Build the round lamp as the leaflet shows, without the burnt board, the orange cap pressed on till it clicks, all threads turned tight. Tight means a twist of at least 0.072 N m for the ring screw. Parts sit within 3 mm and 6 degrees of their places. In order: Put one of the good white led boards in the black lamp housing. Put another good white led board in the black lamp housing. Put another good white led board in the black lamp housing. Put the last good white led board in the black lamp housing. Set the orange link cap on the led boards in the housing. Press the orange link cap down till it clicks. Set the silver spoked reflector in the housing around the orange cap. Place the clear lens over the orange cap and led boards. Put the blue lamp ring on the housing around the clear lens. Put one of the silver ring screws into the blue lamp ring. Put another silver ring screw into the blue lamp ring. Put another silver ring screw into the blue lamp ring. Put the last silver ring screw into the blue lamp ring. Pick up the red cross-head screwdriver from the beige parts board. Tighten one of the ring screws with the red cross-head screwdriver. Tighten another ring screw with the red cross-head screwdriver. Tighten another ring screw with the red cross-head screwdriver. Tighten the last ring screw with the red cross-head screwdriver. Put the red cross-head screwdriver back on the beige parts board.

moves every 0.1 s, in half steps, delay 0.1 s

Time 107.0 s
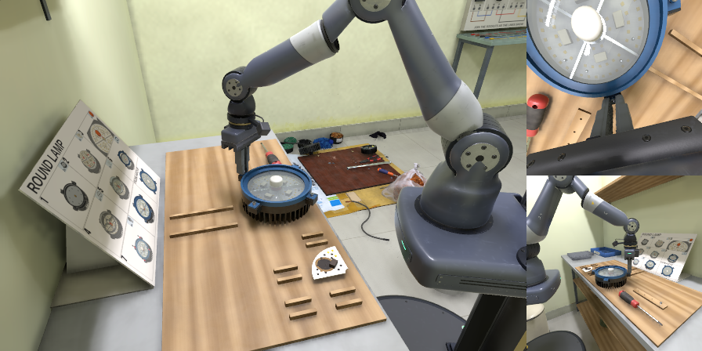C532 R483620445497600496448495415008e553513427

hold
hold
R501498502
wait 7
R503498501500500500510
R503498501500500500508
hold
hold
hold
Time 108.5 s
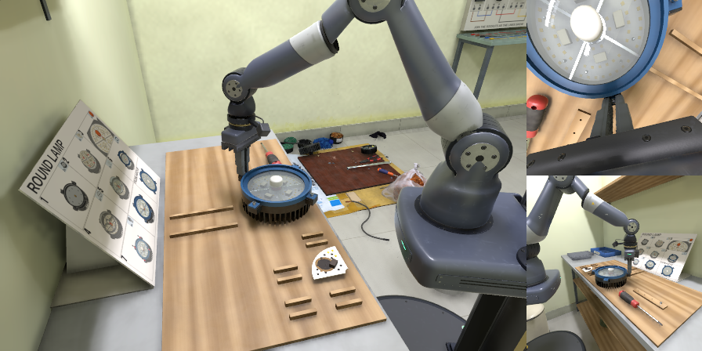C532 R483620445497600496448495415008e552513427

hold
hold
hold
R500496500
R501482502
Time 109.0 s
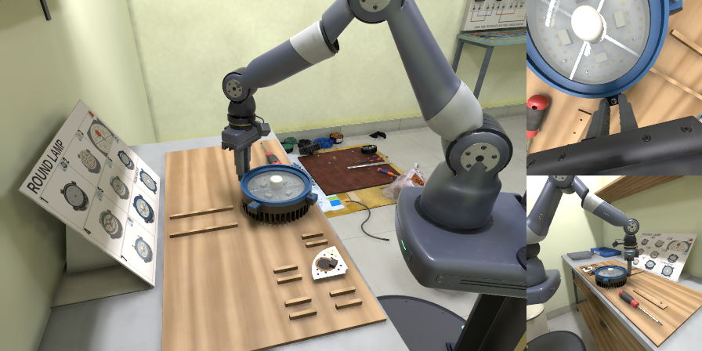C532 R484620445497600496448495415016e553513427

R500470512500506500507
R498468542500520500500
R494478573502536499500
R492498602501552497500
